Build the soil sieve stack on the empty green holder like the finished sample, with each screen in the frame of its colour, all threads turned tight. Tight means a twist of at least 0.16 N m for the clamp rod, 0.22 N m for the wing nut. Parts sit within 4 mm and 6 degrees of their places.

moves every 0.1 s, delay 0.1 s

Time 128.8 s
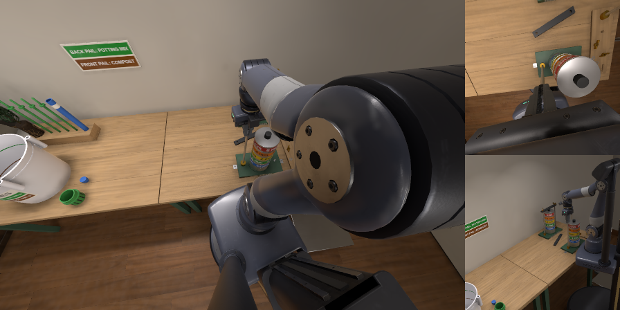C560 R514618339500600500598500518007e525523264 E477561

R502500499500554500500
R502500499500554500500
R502500499500555500500
R502500499500554500500
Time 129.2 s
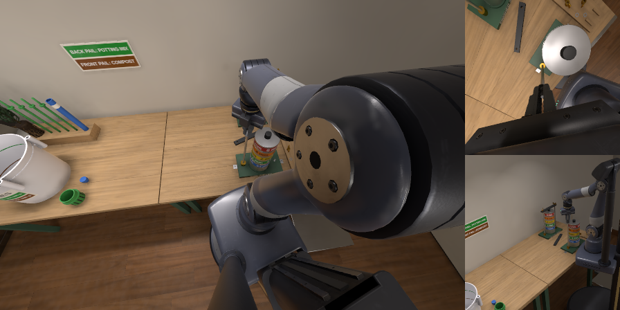C560 R514618339500600500580500440007e525523264 E477561

R501500499500554500500
R501500499500554500500
R502500499500554500500
R502500499500554500500
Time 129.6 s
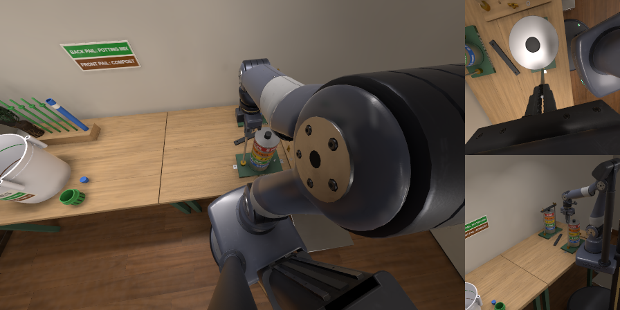C560 R514618339500600500509500400007e525523264 E477561

R501500499500555500500
R501500499500555500500
R502500499500554500500
R502500499501551500500
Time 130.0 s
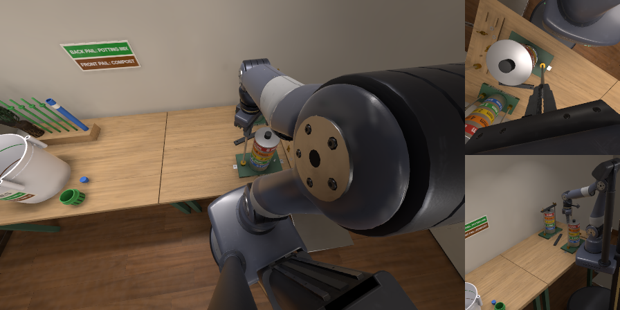C560 R514618339500600500434500425007e525523264 E477561

R502500499501531500500
R502500499500510500500
hold
hold
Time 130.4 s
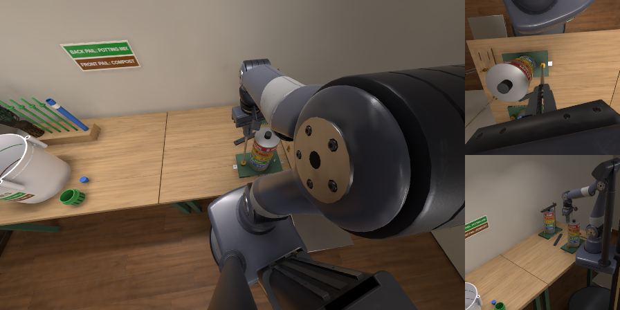C560 R514618339500600500406500465007e525523264 E477561

R501499500500500500500
hold
hold
hold
R501499500500500500500
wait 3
R501500500500476500522
R502501499500453500500
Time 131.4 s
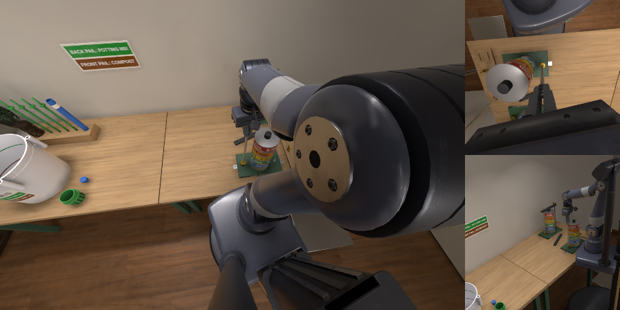C560 R514618339500600500408500462008e525523264 E477561

R501501499500445500500
R500500500500445500500
R500500500500444500500
R501501500500445500500
